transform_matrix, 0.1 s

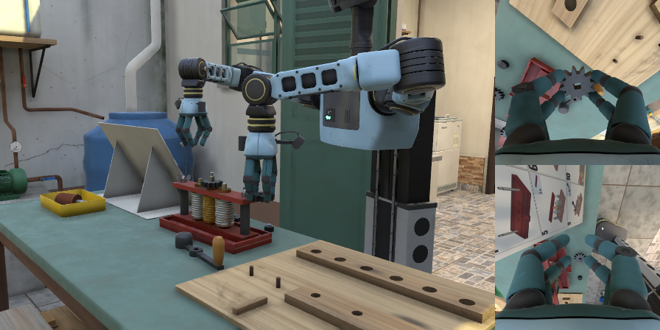R 495 -233 220, 0 0 -100, -92 -39 0, 20, tips 19 -18 131, 19 18 131, -19 18 131, -19 -18 131. L 467 259 153, 0 0 -100, 53 85 0, 35, tips 18 26 130, 19 -25 130, -19 -27 131, -19 25 130. Base. Camera 829 1156 363, -34 -93 -15, -94 35 0
right matrix: 0.387 -0.922 0.001 0.495 -0.922 -0.387 0.003 -0.233 -0.003 -0.002 -1.000 0.220; gripper: 0.020; thumb: 0.019 -0.018 0.131; index: 0.019 0.018 0.131; middle: -0.019 0.018 0.131; ring: -0.019 -0.018 0.131
left matrix: -0.849 0.528 0.002 0.467 0.528 0.849 0.000 0.259 -0.002 0.001 -1.000 0.153; gripper: 0.035; thumb: 0.018 0.026 0.130; index: 0.019 -0.025 0.130; middle: -0.019 -0.027 0.131; ring: -0.019 0.025 0.130
base: 0.000 0.000 0.000

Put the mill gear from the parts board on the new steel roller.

right matrix: 0.387 -0.922 0.002 0.494 -0.922 -0.387 0.004 -0.233 -0.003 -0.003 -1.000 0.220; gripper: 0.021; thumb: 0.019 -0.019 0.131; index: 0.019 0.018 0.130; middle: -0.019 0.019 0.130
left matrix: -0.696 0.718 0.001 0.475 0.718 0.696 -0.001 0.202 -0.001 0.000 -1.000 0.175; gripper: 0.020; thumb: 0.018 0.013 0.126; index: 0.019 -0.004 0.123; middle: -0.019 -0.003 0.123; ring: -0.019 0.004 0.123
